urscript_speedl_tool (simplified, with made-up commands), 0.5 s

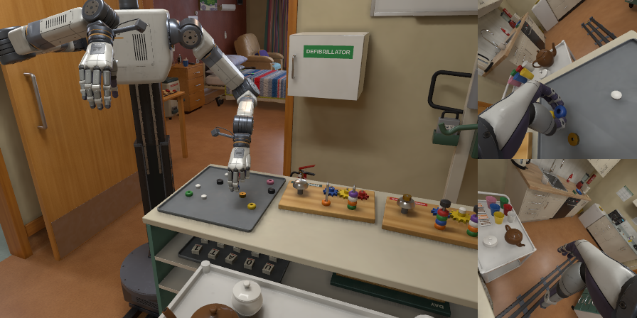R -333 192 875, 0 100 0, 12 0 -99, 96, tips 15 -12 123, 21 106 124, 4 106 125, -13 107 122, -28 104 102. L -24 567 1104, 0 100 0, 17 0 99, 22, tips 15 -27 124, 24 -64 126, 6 -65 126, -10 -40 59, -21 -40 53. Base. Camera 640, -1 39 92, 100 2 0

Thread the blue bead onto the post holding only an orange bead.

right: speedl(in_tool([0.000, 0.000, 0.000, 0.00, 0.00, 0.00]), a=5)
right: rq_move(0)
right: set_thumb([0.000, 0.000, 0.000])
right: set_index([0.000, 0.000, 0.000])
right: set_middle([0.000, 0.000, 0.000])
right: set_ring([0.000, 0.000, 0.000])
right: set_little([0.000, 0.000, 0.000])
left: speedl(in_tool([-0.231, -0.006, -0.067, 0.00, 0.01, -0.42]), a=5)
left: rq_move(237)
left: set_thumb([0.000, 0.000, 0.000])
left: set_index([0.000, 0.000, 0.000])
left: set_middle([0.000, 0.000, 0.000])
left: set_ring([-0.001, -0.002, -0.004])
left: set_little([-0.001, -0.003, -0.004])
set_base([0.000, 0.000, 0.000])
